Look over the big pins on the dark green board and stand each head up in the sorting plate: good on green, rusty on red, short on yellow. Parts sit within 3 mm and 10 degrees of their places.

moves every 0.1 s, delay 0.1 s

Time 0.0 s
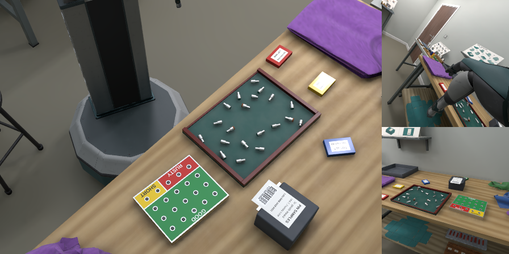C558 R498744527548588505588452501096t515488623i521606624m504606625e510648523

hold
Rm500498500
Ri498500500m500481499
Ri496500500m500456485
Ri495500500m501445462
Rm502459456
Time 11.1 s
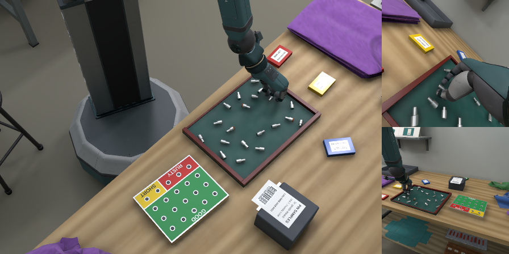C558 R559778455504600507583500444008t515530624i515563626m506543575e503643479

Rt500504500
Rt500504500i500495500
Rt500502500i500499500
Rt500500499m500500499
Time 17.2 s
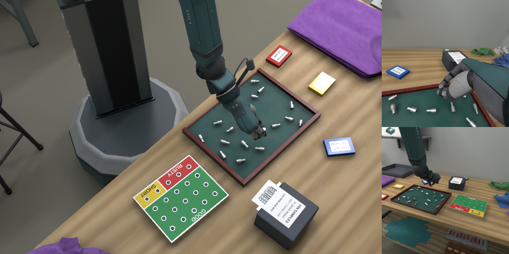C558 R544762409556583505514496401002t514533624i516555626m506544566e486639458

R455503442501514499500t502512496i502489496
R453503444500513500500
R451502446500512500500t501511497m500501499
R449503447500512500500
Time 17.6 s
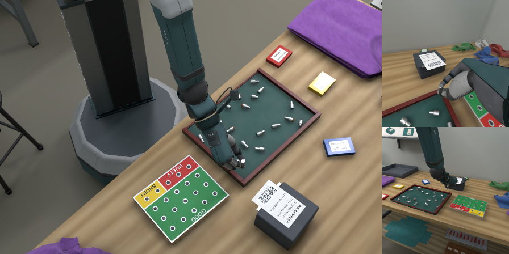C558 R527763386558582496494499400002t514533624i517555626m506544564e475642448

R446504450500512500500
R445504452499512500500
R442505455499511500500
R442506458499511500500
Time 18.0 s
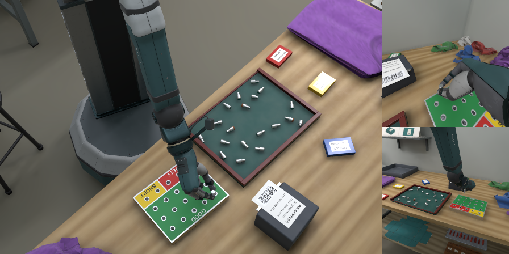C558 R506764365556581486477499403002t514533624i516554626m506546563e463647441

R446510464500510500500
R454513472500508500500
R471513483500505500500
R488510494
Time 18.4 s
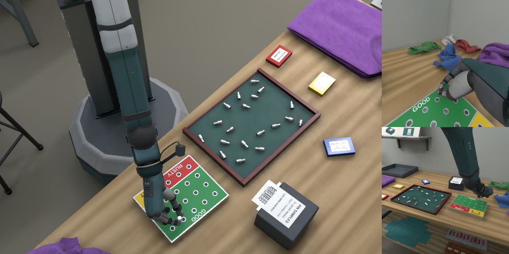C558 R486768350554581478464499407002t514533624i516554626m506546563e452655437

R497505499t502511497i501491497
Rt502507498i501494498
Rt502506499i501495499m500499501
Rm500499502
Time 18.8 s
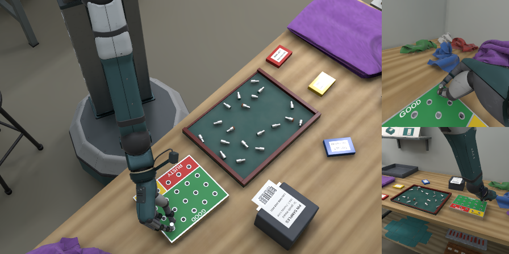C558 R483771348553581477462499408002t514533624i516555626m506546563e450658436

Rm500499503
hold
R499499500500500500500
hold
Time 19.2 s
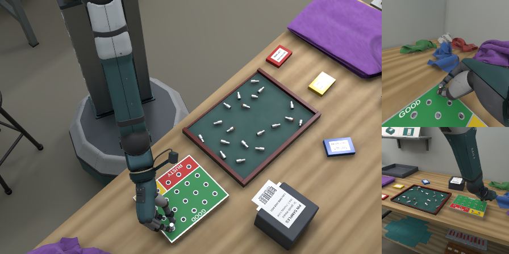C558 R483771348553581477462499408002t515533625i516555626m506544566e450658436

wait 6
R500501501
R501502501
R501504501
R500506500
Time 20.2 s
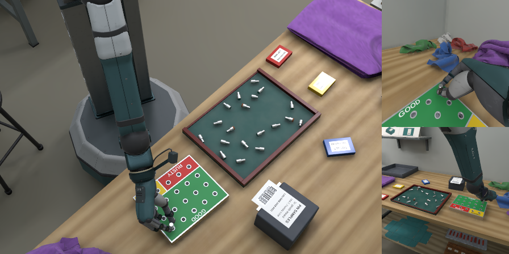C558 R482771348553581477462499408002t515533625i516555626m506544566e450658436

hold
R500502500
hold
hold
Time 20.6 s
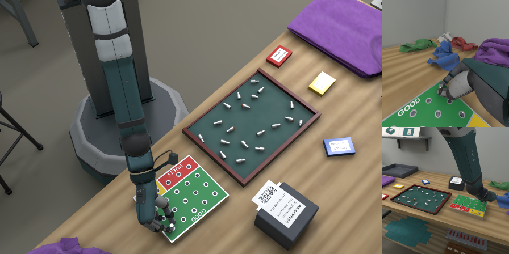C558 R483773348553581477462499408002t515533625i516555626m506544566e450660437

R500502500
R500504500
R500505500
R500504500
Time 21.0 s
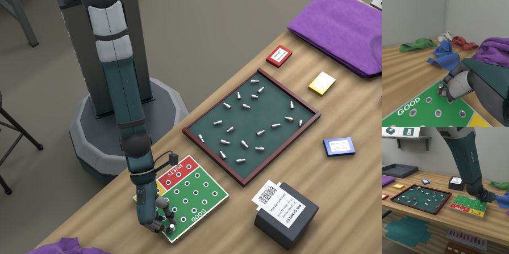C558 R483774348553581477462499408002t515533625i516555626m506544566e450660437

hold
hold
hold
Rt500503499i500497499
R500501500t499500500i500499500
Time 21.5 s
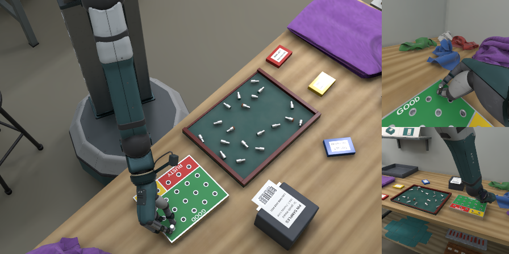C558 R483774348553581477462499408002t515533625i516555626m506544566e450662437

Rt500498500i500502500
Rt500496500i500504500
Rt500493500i499513500m500500502
Rt500493500i499512498m500499505
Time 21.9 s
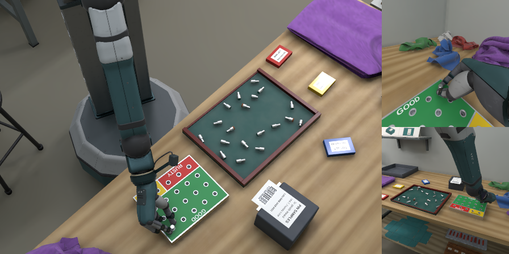C558 R483774348553581477462499408004t515531625i516556627m506544566e450662437

Ri499508498m500500506
Rt499496500i499503498m500500502
Rt499501500m500500504
R500494500t499507499i500495499m500500502
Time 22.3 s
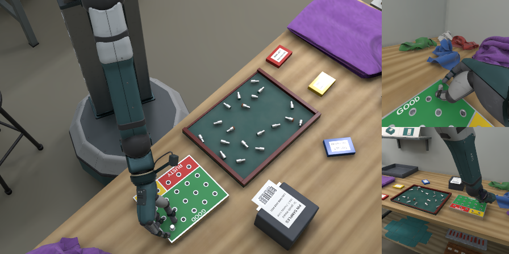C558 R483775348553581477462499408015t516526624i515567625m506544571e450662437

R500486501t500511498i501492499m500500499
R510481513500497501500t501512497i502490498m500500497
R523482530501493503500t501508498i501493498m500500497
R534486545501489504500t500494502i499505502m500500502
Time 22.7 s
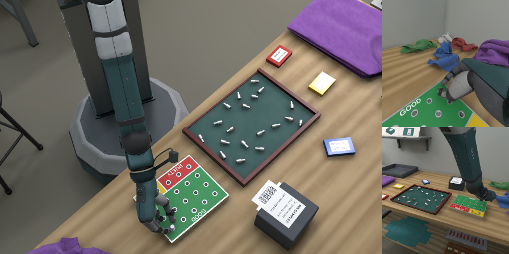C558 R484770350553582478463499407002t516535623i516559624m506544571e451656437

R538491553501487505500m500500502
R539495558501486505500m500500502
R537498561502486505500m500500502
R535500563502486505500
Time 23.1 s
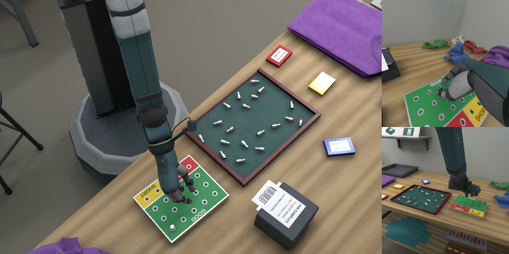C558 R497766371551585487479498402009t516530624i515564626m506544572e460644440

R532501565501485505500
R528502567501485506500
R525503567501484506500
R522505568501484506500
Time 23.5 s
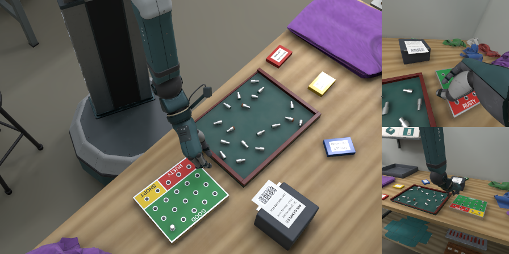C558 R509766396546589498499498400010t516529625i515564626m506544574e470637446

R519507569500484505500
R513512564500486505500
R509516555500487504500
R505516536500492503500
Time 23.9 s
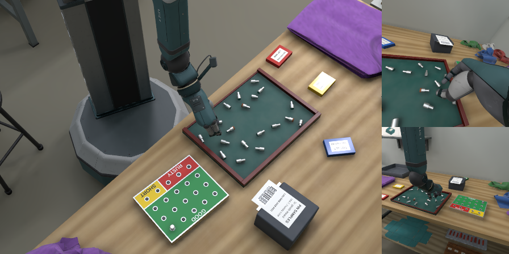C558 R515769423538592507521499402010t516529625i515564626m506544574e480635454

R503512517501496501500
R502506505
hold
hold
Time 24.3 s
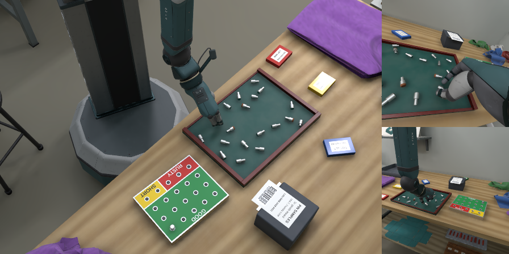C558 R516774432535593510528500404010t516529625i515564626m506544574e484638456

hold
R501504497
R502508494500501500500
R502509495
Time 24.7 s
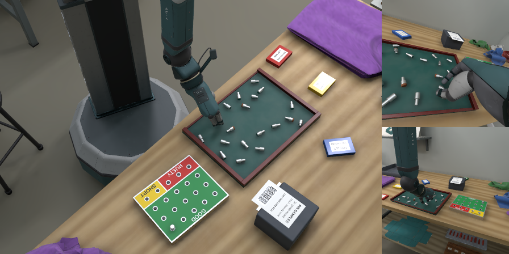C558 R516775432535593510528500404010t516529625i515564626m506544574e484639456

R500508498
hold
hold
hold
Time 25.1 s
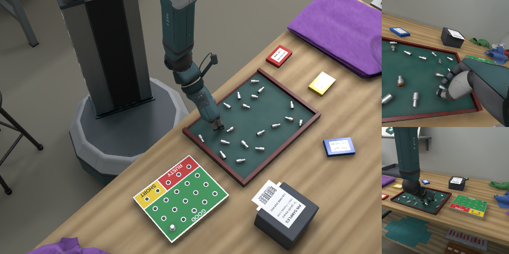C558 R517778431535593510527500404010t516529625i515564626m506544574e484642456

Rt500506500i501493500
R500500500
Rt500506500i501493500
Rt499506500i500493500
Rt500502499i500497499
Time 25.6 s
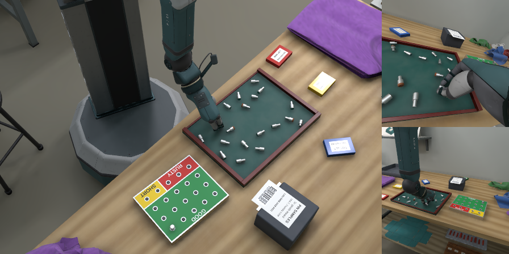C558 R517778431535593510527500404002t516534625i516558626m506544574e484642456

Rm500500499
R501501500499496503500
R502500500496489509500
R504499500493480515500
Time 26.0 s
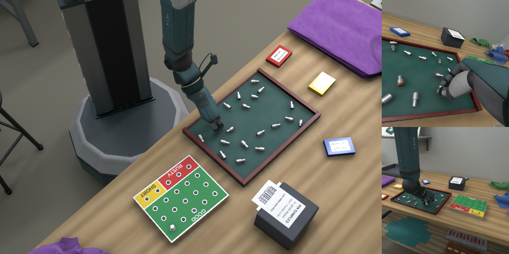C558 R517778431534594510529500404002t516534625i516557626m506544573e484642456

R505499501490471520500
R505500502487466521500
R504500503484464520500
R503500504481464517500
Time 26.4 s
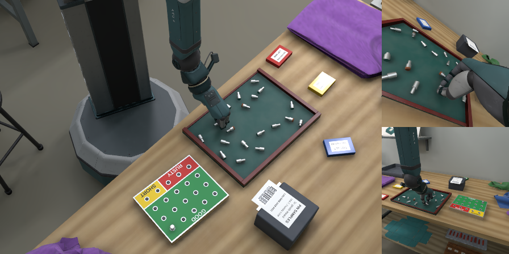C558 R517778431506600504561499421002t516534624i516557626m506544573e486639458

R502501505479464515500
R501502506477465513500
R500503507474467511500
R499504507470469508500
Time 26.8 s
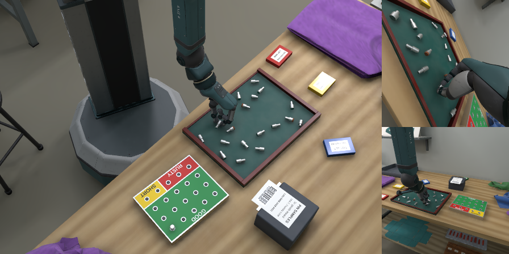C558 R518778431489596473592499461002t516534624i516557626m506544573e488639460

R498505507467471505500
R497505506469477503500
R497505504474484501500
R498504502483491500500
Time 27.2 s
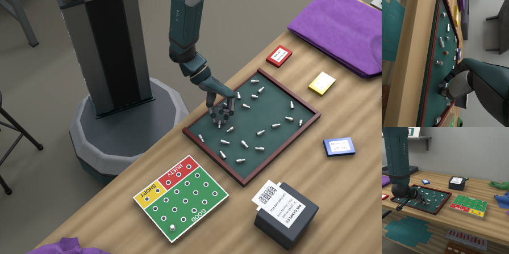C558 R518778433500574433600500500002t515534624i516557626m506544573e492648462

R499502501492496499500
hold
hold
hold
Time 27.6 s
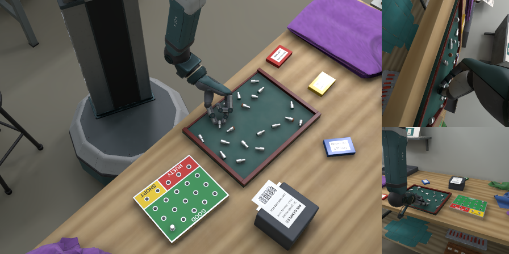C558 R517779433506563422600500508002t515534624i516558626m506544573e492654463

R499502500497500498500t500501500i500499500
R499504500495499496500t501500500i500499500
R499504500496499496500t500498500i500502500
R500503500498500498500t501496500i500504500
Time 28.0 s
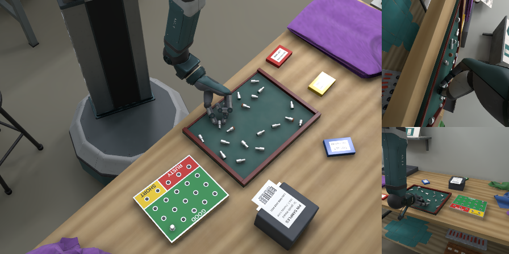C558 R517779433508560420600498509002t515534624i516558626m506544573e492657463

hold
Rt501497500
hold
Rt501503500i500497500m500500501
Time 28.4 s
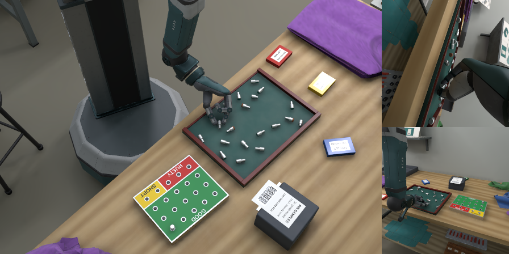C558 R517779433510558419600496509005t514532624i516559625m506544573e492659463

Rt501504500i500495500
hold
Ri501495500
Rt501503499i501495498
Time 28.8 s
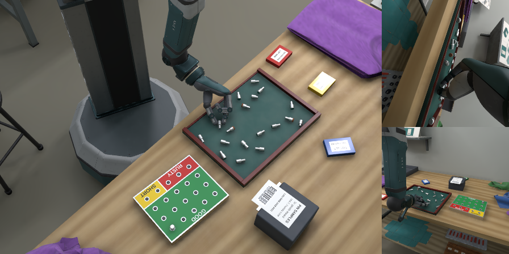C558 R517779433510558419600496509003t514533624i516558626m507544574e492659463

Rt502507498i502491497m500500498
Rt502511497i502489495m500500497
Rt502510497m500500497
Ri502488496m500500497
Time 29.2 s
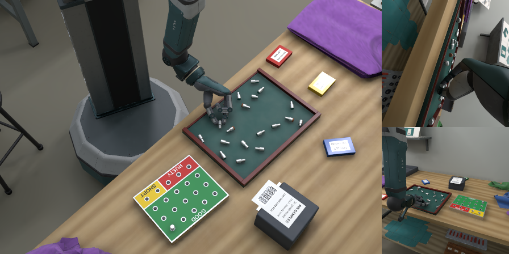C558 R517779433510558419599496509001t514534624i516557626m507544572e492659463

Rm500500497
Rm500500497
Rm500500497
R499499500
